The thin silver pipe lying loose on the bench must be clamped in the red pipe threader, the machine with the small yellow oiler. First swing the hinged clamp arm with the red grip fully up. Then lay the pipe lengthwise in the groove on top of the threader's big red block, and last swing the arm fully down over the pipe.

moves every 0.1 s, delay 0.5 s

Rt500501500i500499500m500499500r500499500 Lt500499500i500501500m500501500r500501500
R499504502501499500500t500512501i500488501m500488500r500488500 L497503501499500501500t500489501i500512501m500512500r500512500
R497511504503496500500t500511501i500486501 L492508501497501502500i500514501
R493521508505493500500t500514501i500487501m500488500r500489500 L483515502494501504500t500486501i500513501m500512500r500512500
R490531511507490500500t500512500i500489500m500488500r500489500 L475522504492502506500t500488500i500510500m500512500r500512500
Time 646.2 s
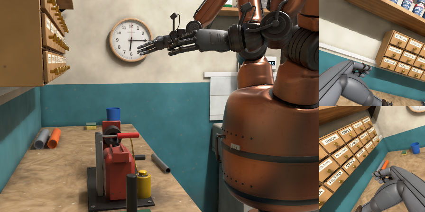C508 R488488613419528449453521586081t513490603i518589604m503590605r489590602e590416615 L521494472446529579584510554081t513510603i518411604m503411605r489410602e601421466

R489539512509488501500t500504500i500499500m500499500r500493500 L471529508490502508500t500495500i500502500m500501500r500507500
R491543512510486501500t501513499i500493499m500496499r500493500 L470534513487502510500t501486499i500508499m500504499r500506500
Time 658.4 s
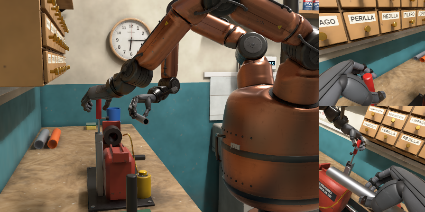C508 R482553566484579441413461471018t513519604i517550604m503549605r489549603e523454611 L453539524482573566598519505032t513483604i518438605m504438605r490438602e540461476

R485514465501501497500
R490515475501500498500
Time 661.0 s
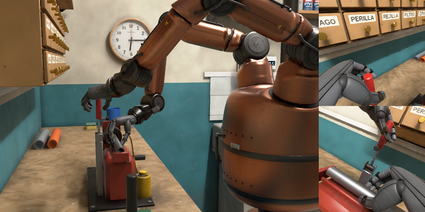C508 R467570532486582444409467475018t513519604i517550605m503549605r489549603e513470584 L453539524482573566598519505032t513483604i518438605m504438605r490438602e540461476

hold
hold
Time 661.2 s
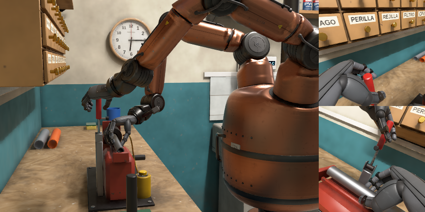C508 R467570532486582444409467475018t513519604i517550605m502549605r489549603e513470584 L453539524482573566598519505032t513483604i518438605m504438605r490438602e540461476

hold
hold
hold
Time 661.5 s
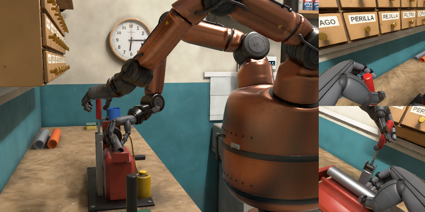C508 R467570532486582444409467475018t513519604i517550605m502549605r489549603e513470584 L453539524482573566598519505032t513483604i518438605m504438605r490438602e540461476

hold
Rt499520495
Rt499510498i500495498m501496498
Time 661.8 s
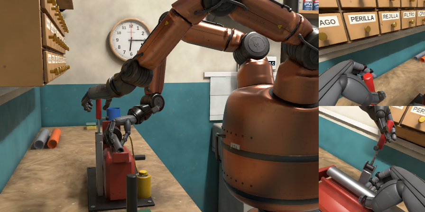C508 R467570532486582444409467475018t513519604i517550605m502549605r489549603e513470584 L453539524482573566598519505032t513483604i518438605m504438605r490438602e540461476

Rt500499500i500501500m500501500r500501500
Rt500498500i500503500m500502500r500503500
Rt500496500i500504500m500504500r500504500
Rt500489500i500513501m500513500r500512499
Rt500486500i500514501m500512500r500517499
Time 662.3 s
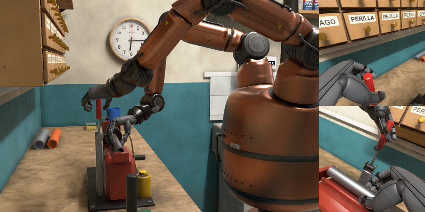C508 R467570532486582444409467475018t513519604i517550605m502549605r489549603e513470584 L453539524482573566598519505032t513483604i518438605m504438605r490438602e540461476

Rt499487500i500512501m501512500
Ri500506500m501507500
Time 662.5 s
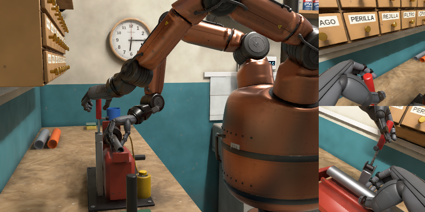C508 R467570532486582444409467475020t513518604i517551605m502551606r489549603e513470584 L453539524482573566598519505032t513483604i518438605m504438605r490438602e540461476

Rt499503500
Rt500506500
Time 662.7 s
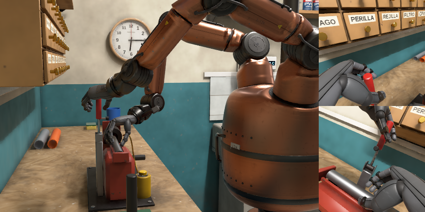C508 R467570532486582444409467475024t513517604i517553605m502553605r489552603e513470584 L453539524482573566598519505032t513483604i518438605m504438605r490438602e540461476

Rt500506500
Rt500504500
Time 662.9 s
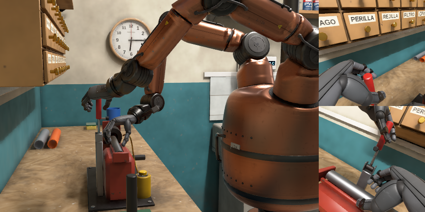C508 R467570532486582444409467475041t514509604i517563606m502562606r489563602e513470584 L453539524482573566598519505032t513483604i518438605m504438605r490438602e540461476

Rt500502500
hold
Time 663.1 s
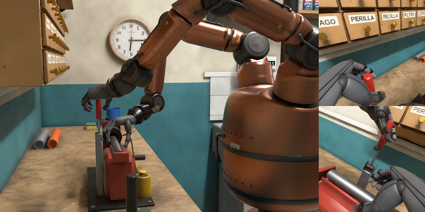C508 R467570532486582444409467475050t513504604i517567606m503567606r489568602e513470584 L453539524482573566598519505032t513483604i518438605m504438605r490438602e540461476

R501497503
R502492507
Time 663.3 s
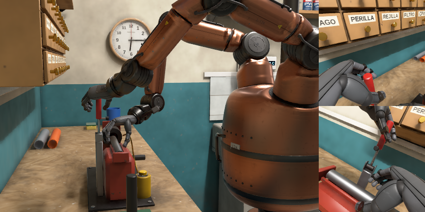C508 R467570532486582444409467475046t513508604i517567605m503567606r489568602e513470584 L453539524482573566598519505032t513483604i518438605m504438605r490438602e540461476

R505485514
R508477522
R514475530500501501500 L504499501499500503500
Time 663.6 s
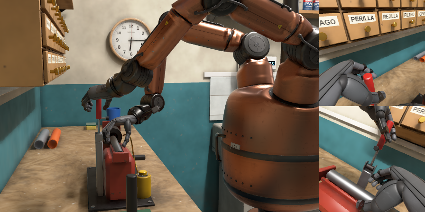C508 R467570532486582444409467475044t513511604i517567605m503567606r489568602e513470584 L453539524482573566598519505032t513483604i518438605m504438605r490438602e540461476

R521477536500501503500 L510499501498501506500
R525479539500501504500 L517501502498501510500
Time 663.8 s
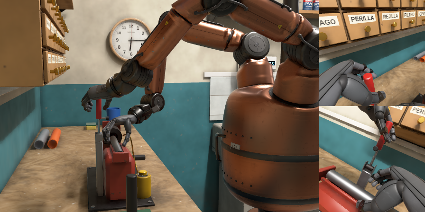C508 R467569533486582444409467475044t513511604i517567605m503567606r489568602e513470585 L453539524482573566598519505032t513483604i518438605m504438605r490438602e540461476

R526481539500502504500 L525504504497500514500
R527482539500502504500 L529508505497499516500
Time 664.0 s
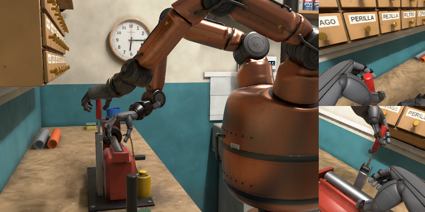C508 R468565536486582444409467475044t513511604i517567605m503567606r489568602e514467587 L453539524482573566598519505032t513483604i518438605m504438605r490438602e540461476

R528482538500501504500 L530512506496499517500
R528483535500501504500 L530518505496500517500r500502500
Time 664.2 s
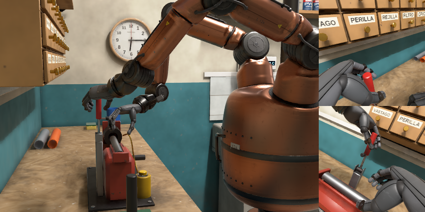C508 R472560543484582445409466476044t513511604i517567605m503567606r489568602e516461591 L454539524480573565598522505032t513483604i518438605m504438605r490438602e540460477

R526484530500501503500e515486518 L528522505496500517500
R521487523500501502500e513489513 L524526504497500517500r499505500
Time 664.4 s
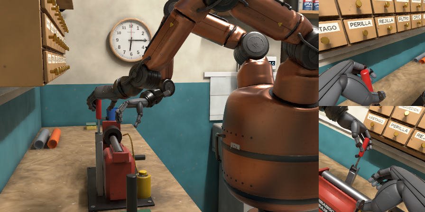C508 R477555552481581445410463477044t513511604i517567605m503567606r489568602e519456597 L458539525475572564595530504033t513483604i518438605m504438605r490438602e541458478

R514491515 L521529503497500518500m499501500r499506500
R508495508500500501500 L517532503496500517500m499502500r500507500
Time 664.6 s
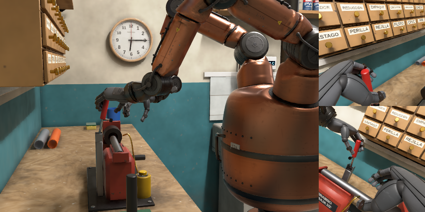C508 R483551561478581445411460478044t513511604i517567605m503567606r489568602e522452603 L464541526465570562591542504033t513483604i518437605m504438605r490436602e541457480

L512534503496500517500
L508534502497500516500r500506499
